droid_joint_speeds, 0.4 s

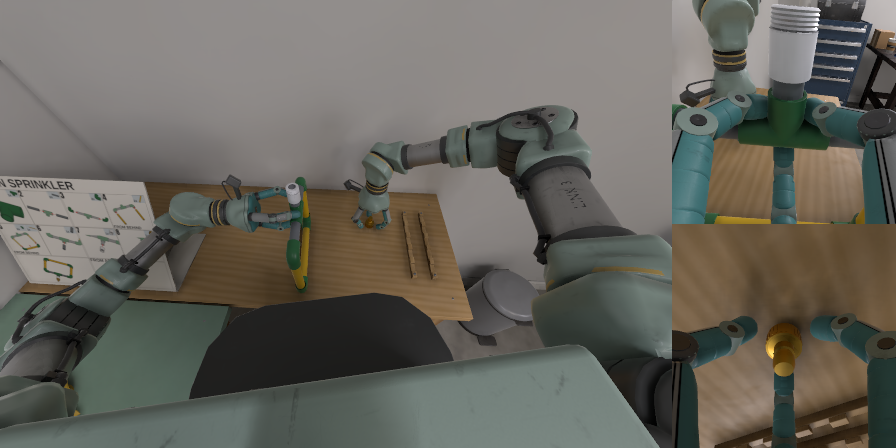R joints 92 27 -120 87 -106 71 -71, 535 -172 20, 0 0 -100, 34 -94 0, 48, tips 0 -32 147, 28 16 147, -27 16 147. L joints 38 42 -46 100 -61 63 -151, 449 45 202, -7 -100 -4, -83 3 56, 29, tips 0 23 146, 20 -7 146, -20 -12 145. Torso joints 376. Base. Head -7 53. Camera 100 -8 603, 60 -7 -80, -12 -99 0

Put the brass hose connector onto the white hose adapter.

[0.00, -0.01, 0.00, -0.01, 0.00, 0.00, 0.00, 0.67, 0.000, 0.000, 0.000, 0.000, 0.000, 0.000, 0.000, 0.000, 0.000, 0.00, 0.00, 0.00, 0.00, 0.00, 0.00, 0.00, 0.90, 0.000, 0.000, 0.000, 0.000, 0.000, 0.000, 0.000, 0.000, 0.000, 0.000, 0.000, 0.000, 0.000, 0.00, 0.00]
